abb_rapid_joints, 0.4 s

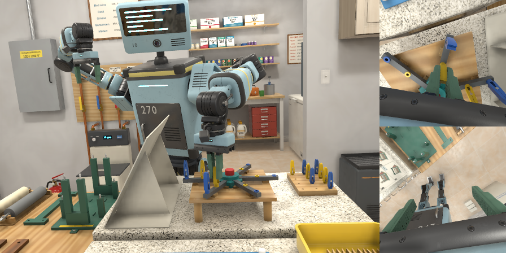R joints 143 43 -90 109 -51 106 -109, 325 -191 1316, 0 0 -100, 0 -100 0, 110. L joints -54 126 44 70 113 -72 2, 515 503 1029, 1 1 -100, -8 -100 -1, 11. Torso joints 505. Base. Camera 1293 885 1336, -85 -50 -18, -50 86 -6
T_ROB_R: MoveAbsJ [142.5,43.2,-90.0,109.0,-50.9,106.0,-108.6], vmax, fine, tool0;
T_ROB_R: g_MoveTo 110.0;
T_ROB_L: MoveAbsJ [-54.1,125.9,44.3,70.2,112.6,-72.3,2.4], vmax, fine, tool0;
T_ROB_L: g_MoveTo 11.4;
Set_torso [504.5];
Set_base [0.0,0.0,0.0];

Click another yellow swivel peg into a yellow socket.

T_ROB_R: MoveAbsJ [142.8,43.3,-89.8,109.1,-50.8,106.1,-108.5], vmax, fine, tool0;
T_ROB_L: MoveAbsJ [-53.1,125.6,44.3,70.9,112.7,-72.9,2.6], vmax, fine, tool0;
T_ROB_L: g_MoveTo 0.4;
Set_base [0.1,-0.1,0.0];
